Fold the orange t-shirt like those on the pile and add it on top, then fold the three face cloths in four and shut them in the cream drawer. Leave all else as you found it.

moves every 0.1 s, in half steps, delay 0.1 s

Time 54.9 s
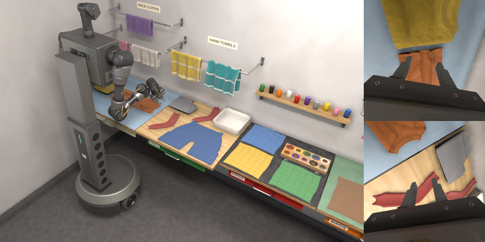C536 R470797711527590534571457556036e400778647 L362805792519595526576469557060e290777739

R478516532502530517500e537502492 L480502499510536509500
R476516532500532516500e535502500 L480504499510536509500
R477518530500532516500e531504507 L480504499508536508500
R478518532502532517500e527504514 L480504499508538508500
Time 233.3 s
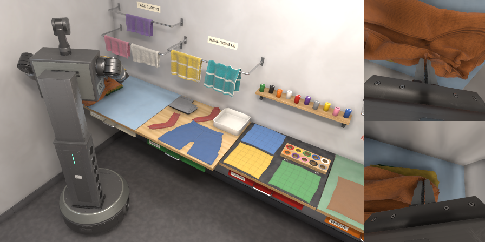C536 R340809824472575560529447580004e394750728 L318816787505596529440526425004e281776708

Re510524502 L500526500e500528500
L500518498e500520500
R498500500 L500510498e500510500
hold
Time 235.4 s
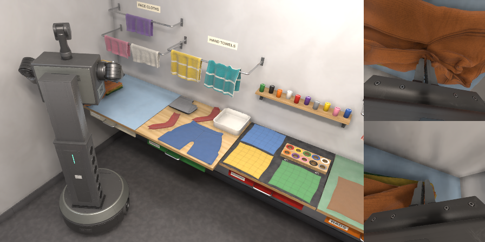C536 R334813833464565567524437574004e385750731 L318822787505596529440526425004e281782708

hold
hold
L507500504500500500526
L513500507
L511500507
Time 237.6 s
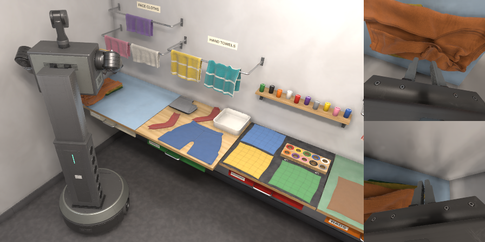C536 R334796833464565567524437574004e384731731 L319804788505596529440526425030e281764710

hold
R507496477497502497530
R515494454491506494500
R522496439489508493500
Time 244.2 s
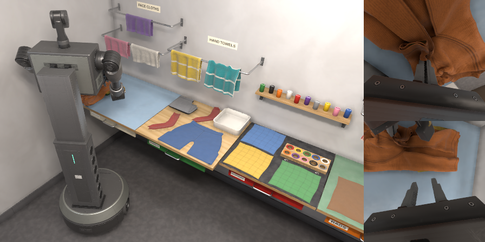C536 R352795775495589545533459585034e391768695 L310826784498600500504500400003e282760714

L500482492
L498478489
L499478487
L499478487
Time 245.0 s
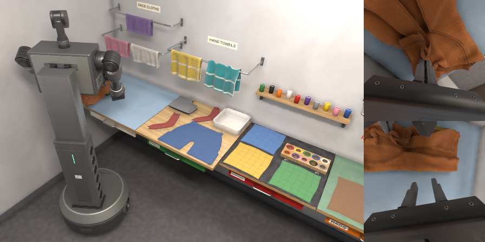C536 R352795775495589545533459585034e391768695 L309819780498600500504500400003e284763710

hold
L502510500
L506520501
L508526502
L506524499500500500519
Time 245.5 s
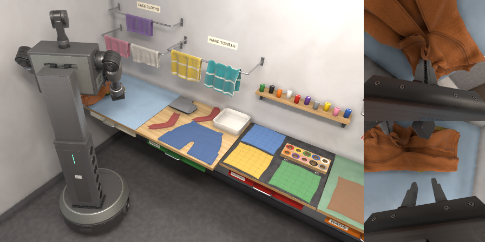C536 R352795775495589545533459585034e391768695 L310821780498600500504500400003e283763710

L502514492
L499502485
L499498487
L497494493500500500514
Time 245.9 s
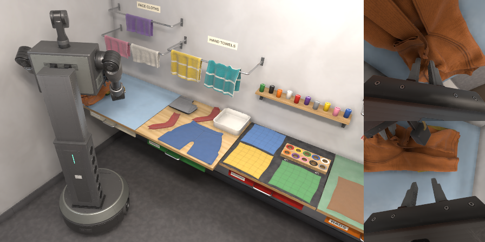C536 R352795775495589545533459585034e391768695 L310824779498600500504500400022e283764709

L488474497504500501500
L476456497508500500500
L456462494512500501500
L445482492512500503500
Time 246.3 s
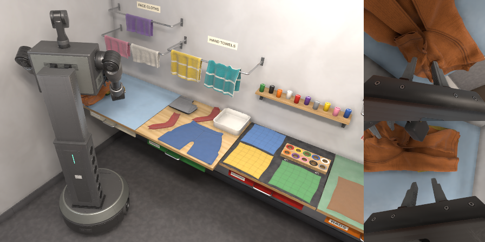C536 R352795775495589545533459585034e391768695 L308820778498600503504503400036e283766706

L459498493507500504500
L484500496503500503500
hold
L502500500
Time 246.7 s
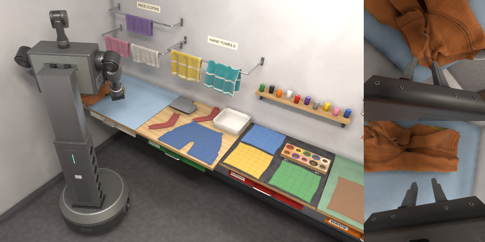C536 R352794775495589545533459585034e391768695 L300817777496600508504509400036e279769701

L500500500
R489510485497506505512 L497500497500506502508
R470528462491516512500 L491500494499514504500
R452544442487524520500 L490500490501522506500
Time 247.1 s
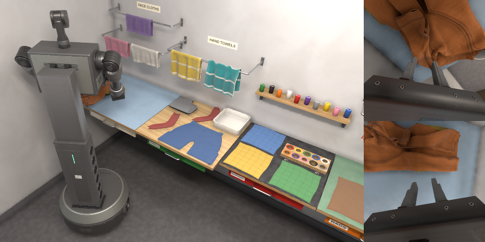C536 R352795774495589545535460585034e391769694 L301818777495600508503509400036e279769701

R447548437487528522500 L489500487501526506500
R447548435487528522500 L489500487501526506500
R449548437487528522500 L487500487499526506500
R447546443487522520500 L488500489499524506500
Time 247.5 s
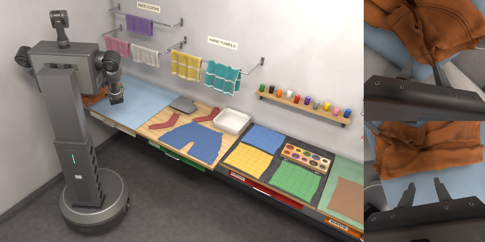C536 R342804762490592537555474580046e390772686 L298818774493599510486508401044e277770699

R445542455489510514500 L489502487501524506500
R441538464490502510500 L487504487501524504500
R440534468492500508500 L485504486501522504500
R440534468492500508500 L487504487501522504500
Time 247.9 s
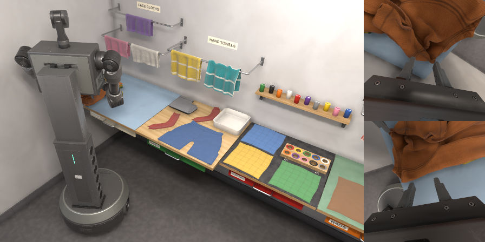C536 R331813752484594531564486575046e389774681 L296818772491599511468508405044e276771697

R442534466492500508500 L487504487501522506500
R453526473492500506500 L491504488501518504500
R476512486
R493502496
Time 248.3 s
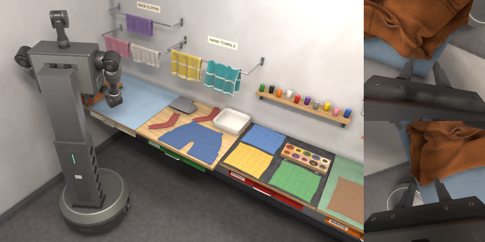C536 R320820745479594526565494576046e387773682 L293819769489598513455507411044e274773694

hold
hold
R500512500e510498510 L500514500
R500524498e517496516 L498528500
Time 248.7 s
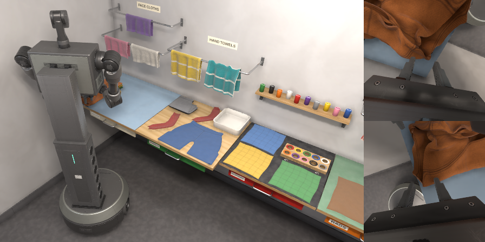C536 R319820745479594525565495576046e386773682 L293819769489598514454507412044e274773694

R500532498 L498538500
R500532498 L500538502
R500530498 L498538500
R501528496 L500534500
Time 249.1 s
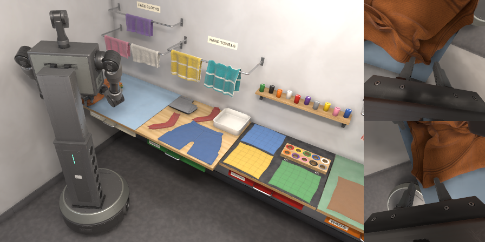C536 R319826744479594525565494576046e390773685 L293825769489598513454507411044e269772695

R501518496 L500522500
R502508500500500500487 L500508500500500500487
R505502505 L502502502
R508500510500500500474 L504502509498500500475
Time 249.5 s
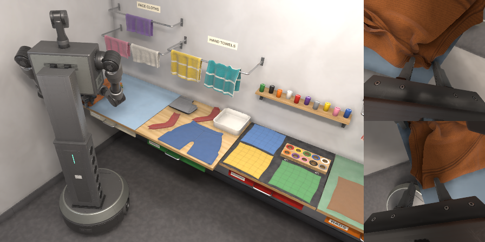C536 R319830744479594525565494576046e391772686 L293830769489598514454507412045e266772696

R510500510 L507502514
R509500512500498500490 L508504512500500500490
R509500512500500500490 L506504510500500500490
R508500510500500500492 L504504509500500500490
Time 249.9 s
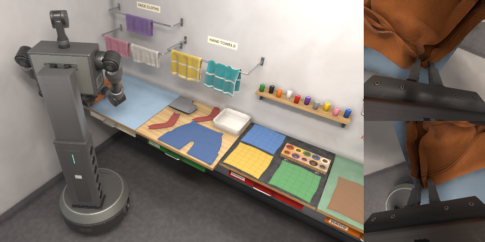C536 R321830746479594525565494576017e392772686 L294830771489598514454507412019e266771699

R506502508500500500495 L503504507498500502495
R503502505 L501504504500500502495
hold
hold
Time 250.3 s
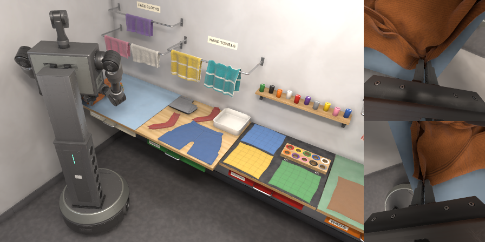C536 R322829747478594525565494576004e392772687 L295829773489598514454507412005e267770701

hold
L500506500498500500490
hold
R500500502 L500504500
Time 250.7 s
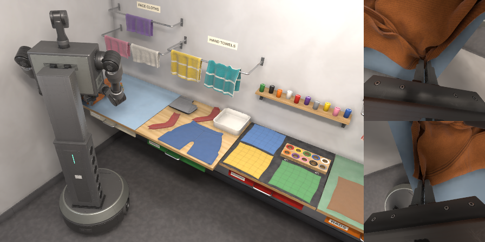C536 R322829747478594526565494576004e392772687 L295829773489598514454507412005e267770701

R503490505 L502492502502498500500
R508476512502498498500 L505478505502498498500
R509468514503496497500 L508468508505498497500
R509466514503496495500 L510466509505496497500
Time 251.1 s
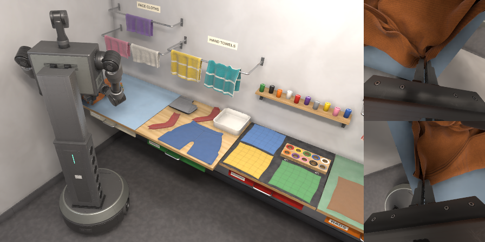C536 R323827748479594526564494576004e392772687 L295828773489598514455508411005e268770700

R509466514503496497500 L508464508504496499500
R508468512505498497500 L506466508502498498500
R504478509 L505478505502498498500
hold
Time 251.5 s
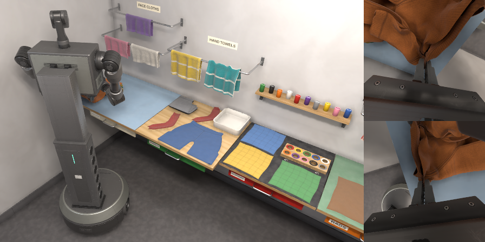C536 R324820751480594528562490578004e390772687 L297821775491598517457511411005e271770700

hold
hold
hold
R507484506503496497500 L503484503504498499500
R513470513506492491500 L508468508507496497500
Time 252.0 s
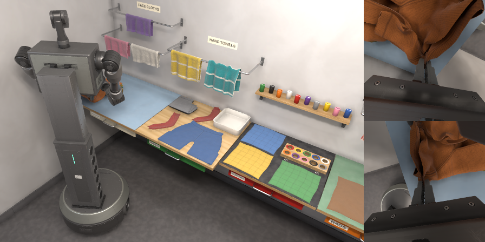C536 R324819752481594528562489578004e390772687 L297820775491598517458512410005e271770699

R516460520507492489500 L510460509509496496500
R516462520507492489500 L510460509509496496500
R516462520507492489500 L510462509511494496500
R514462518507494489500 L510462509509494498500
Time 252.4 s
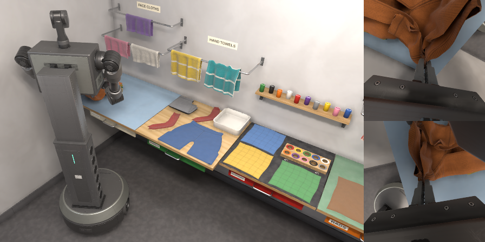C536 R327813755485594531557482580004e388771688 L299813777493597523460518410005e274771698

R517464522506494491500 L512466511509494498500
R519468523506494491500 L515468516509496498500
R523472526504494491500 L518470519509496498500
R521472525504494493500 L518470519509496498500
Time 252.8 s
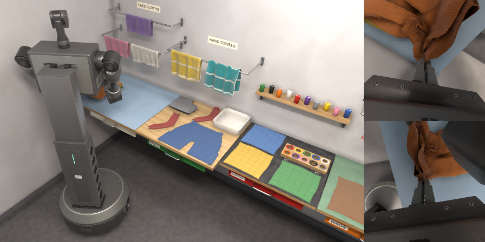C536 R331805760489593535552475582004e386770690 L301806779493596529464524410005e275770699

R520470527504496493500 L519470517509494496500
R521472525506496493500 L517472516507494497500
R513480515 L512482511505496497500
R505492505503498497500
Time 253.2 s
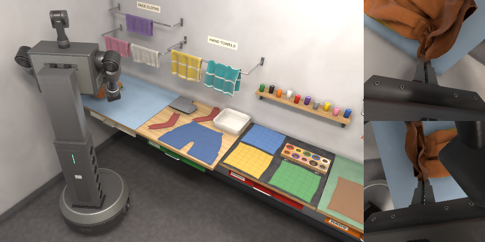C536 R335800765493592538548470583004e383768692 L305800783493594534468530410005e276769702

R500498500500500498500
hold
hold
hold
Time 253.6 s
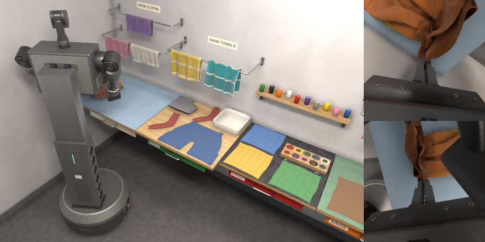C536 R336799766494592538547469583004e383768693 L306799784494594534469531410005e276769702

hold
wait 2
Re508504494
hold
Re515508489
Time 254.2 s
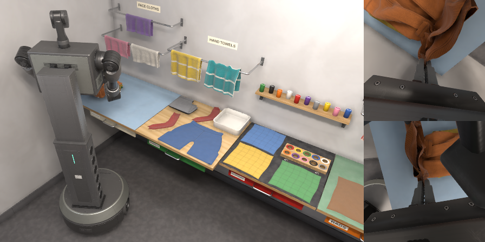C536 R335799766494592538547469583004e384768692 L305799784494594534468531410005e276769702

hold
Re515508489
hold
hold
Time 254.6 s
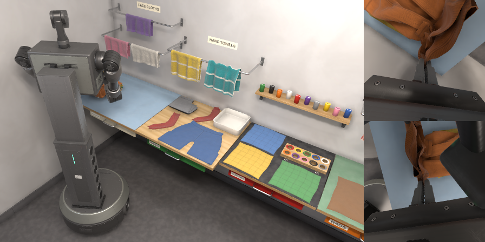C536 R336799766494592538547469583004e386770691 L306799784494594534468531410005e276769702

R500500500
hold
hold
hold
B503500498
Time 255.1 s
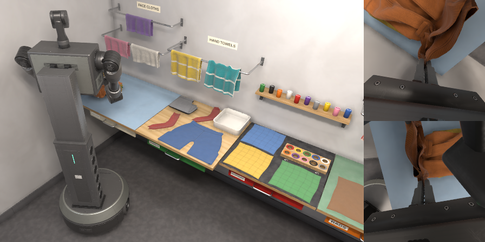C536 R335799766494592538547469583004e387770690 L306799784494594534468531410005e276769702

B513500493
B529500484
B544499474
L504506511 B554498468
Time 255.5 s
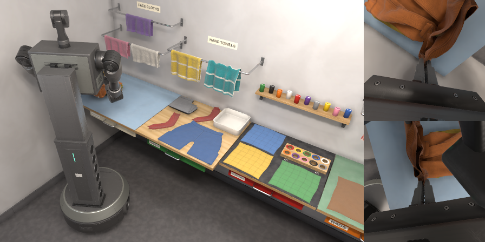C536 R338798769495592539548468582004e388770695 L308798788495593535467532411005e278769708

R506506510 B558498467
B555498470
B548499474
B535499481
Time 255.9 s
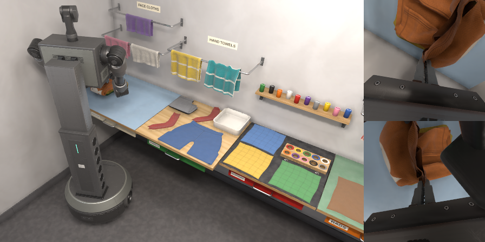C536 R353799793498592538556469577004e396770712 L325799814497594534459530414005e287769736

R495496495 L497498495 B519499490
hold
hold
hold
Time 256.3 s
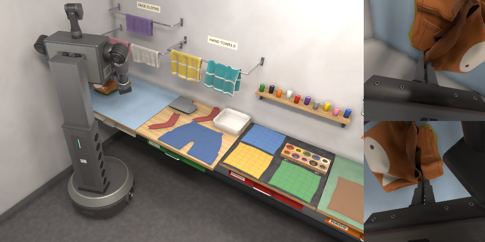C536 R360799802499592538558469575004e399770719 L333799824499594534456530416005e292769747

hold
hold
L501502504
hold
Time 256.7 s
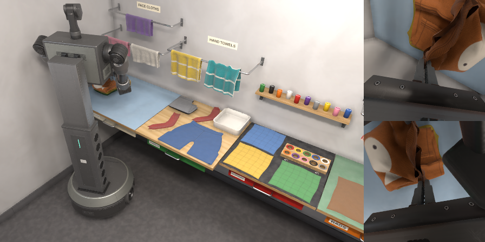C536 R359799801500592539558469575004e399770719 L332799823499594535456531416005e291769747

hold
hold
hold
R511508515502498498500 L509508514502498500500 B500500500
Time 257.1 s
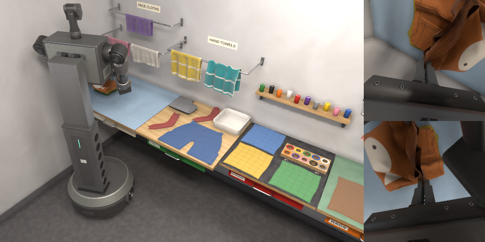C536 R359798801500592539558469575004e399770719 L332799823499594535456531416005e291769747

R520516527503498495500 L517516524502496500500
R527520535506498493500 L522520532504496499500
R525520536505498495500 L523520534504496499500
R525520534505498495500 L522518532504494499500
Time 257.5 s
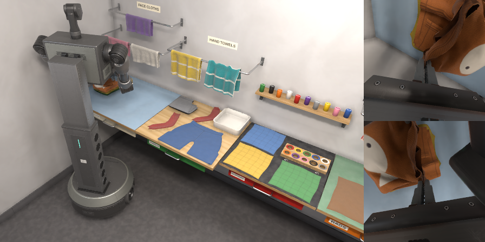C536 R362801806502591541556465575004e403768723 L334801827498593536458532415005e289766752

R523520534505496495500 L522518530504494499500
R520524529505498495500 L519522527
R519526527505498495500 L517526526504498499500
R517528524505500495500 L517528524505498497500
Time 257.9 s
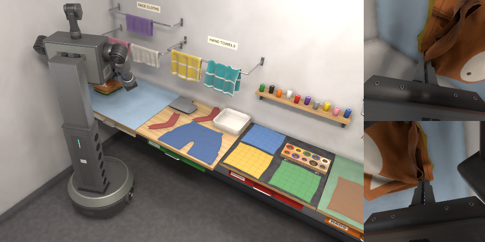C536 R366806813504590544554461575004e410765728 L338806833496592538461534414005e287761760

R517530524507500497500 L517528522
R517530522507500497500 L517526522503500497500
R516528520505500497500 L516524522
R509518512 L509516514502500498500
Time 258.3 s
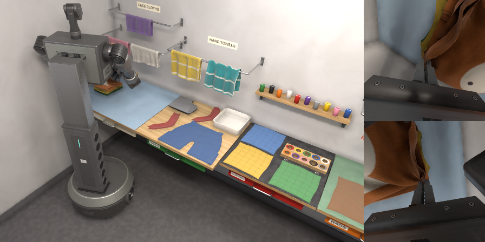C536 R370812818507588548553456573004e415762732 L342811838497592540462536415005e288757765

R505506505502500498500
hold
R500498500
hold
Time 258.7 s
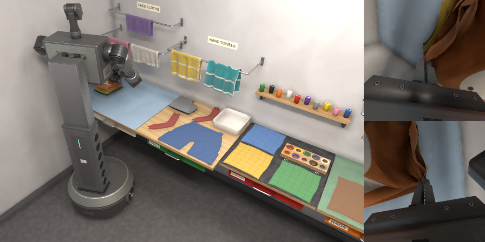C536 R371814819508587549552454572004e416761733 L343813840498591541463537415005e289756767

hold
hold
R497502495 L498502498
R494504490 L495502493502498500500
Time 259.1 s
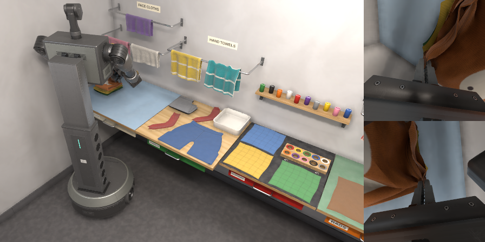C536 R371814820508587549552454572004e416761734 L343813840498591541463537415005e289756766

R494506488 L494504490
R496506491500500500512 L494504492500500500511
R500502500 L498500500
R505498507500500500524 L502496509500500500523
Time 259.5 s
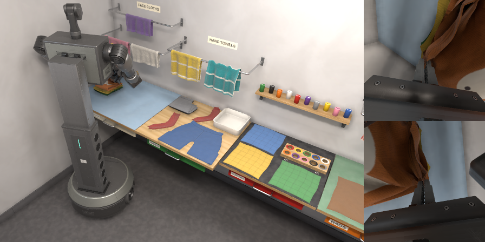C536 R370815818508587549552454572004e416762733 L342814839497591541463537415005e287757765

R506494512 L506494512
R506494510 L506494512
R505494505
hold
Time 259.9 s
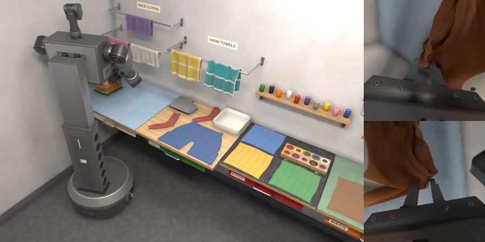C536 R371814819508587549552454572028e416761733 L343813841497591541463537415028e289756767

L500500500
R500500502
R505500507 L505500507
R509498512 L509500512
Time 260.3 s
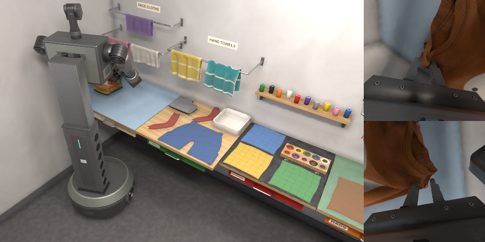C536 R372814820508587549552454572028e416761734 L343813841497591541463537415028e289756767

R513498515 L513498515
R511496515 L513496515
R508486510 L508484510
R503474503 L503474505
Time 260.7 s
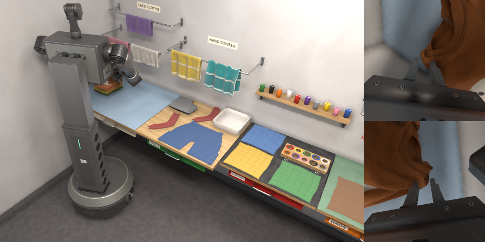C536 R374813823508587549552455572028e416760735 L345813844497591541463537415028e292753769

R494468488 L492470488
R488470473 L484474472
R484472463 L478476462
R483474459498500500500 L476476462
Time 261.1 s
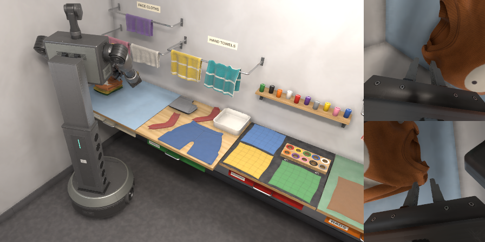C536 R373807820507587549552455572028e416761733 L343807841497591541463537415028e290755767

R476470452495500503500 L471472456496502501500
R472466444492500506500 L464468451491504502500
R469464440490500508500 L461464446489506502500
R472466442490500506500 L462466448491506502500
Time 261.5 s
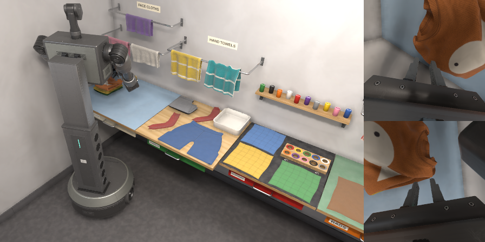C536 R368801809505589546553459574028e412766726 L337801832498592538461534415028e288762759

R482478461 L475478466493504503500
R493492486 L489492485
hold
hold
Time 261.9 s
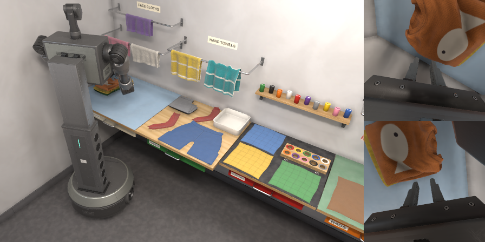C536 R365797803503590543554462575028e404770720 L333797826498594535459531414028e293767750

hold
hold
R498498498
R498498498
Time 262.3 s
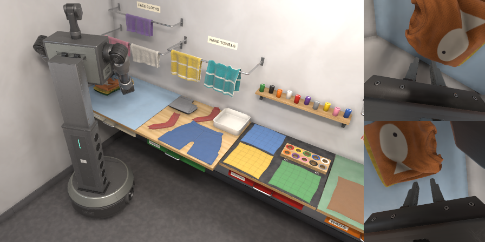C536 R365797803503590543554462575028e404770720 L333797826498594535459531414028e293767750

L500500500
hold
hold
hold
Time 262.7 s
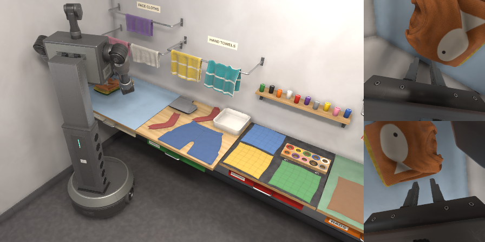C536 R365797803503590543554462575028e404770720 L333797826498594535459531414028e293767750

R476516486501498506500 L499516485
R453532473499496512500 L498532471498500502500
R439542463501496515500 L496540462495500503500
R440538466501496513500 L498538465495500503500
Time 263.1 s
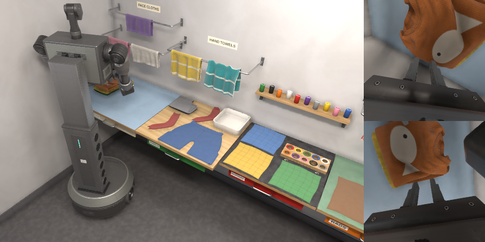C536 R359801799498590543555465576028e404771718 L333801822497594534459529414028e291768748

R462534479500498508500 L499534475
R481530494 L500530490
R493526503499500504500 L501526496498500500500
R496526501 L500524498
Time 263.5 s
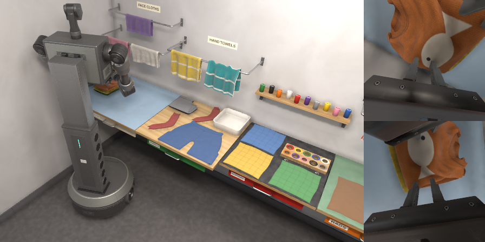C536 R352808796493590543555468577028e406772716 L333808818496595532458528413028e288770746

R496524501 L501524496498500502500
R496524499500498502500 L501524496
R494524501 L503524497
R494524501 L502522498
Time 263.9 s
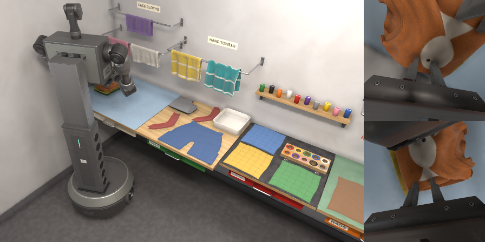C536 R351813796491590542555469577028e407771717 L333813817495595531458526413028e286770747

R496516501 L500516498498500500500
hold
hold
hold
